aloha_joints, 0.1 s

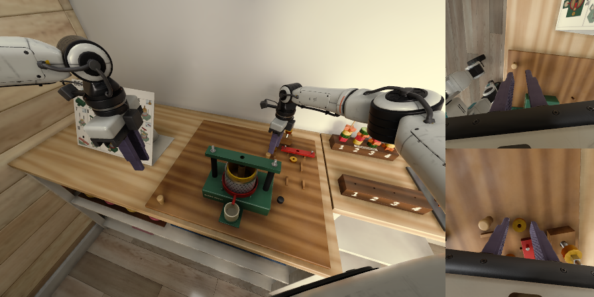R joints 87 34 -111 45 -75 72 -30, 604 -371 32, 0 0 -100, 63 -77 0, 45. L joints 114 27 -113 90 -68 80 130, 489 130 205, 0 0 -100, 96 -29 0, 25. Torso joints 377. Base. Head -14 45. Camera 149 -20 549, 69 -17 -71, -24 -97 0
[1.992, 0.479, -1.968, 1.579, -1.192, 1.389, 2.267, 0.20, 1.513, 0.590, -1.942, 0.784, -1.310, 1.253, -0.525, 0.36, 0.377, 0.000, 0.000, 0.000, -0.243, 0.785]

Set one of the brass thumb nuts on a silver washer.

[1.992, 0.479, -1.968, 1.579, -1.192, 1.389, 2.267, 0.20, 1.504, 0.588, -1.941, 0.779, -1.311, 1.245, -0.527, 0.36, 0.377, 0.000, 0.000, 0.000, -0.240, 0.785]
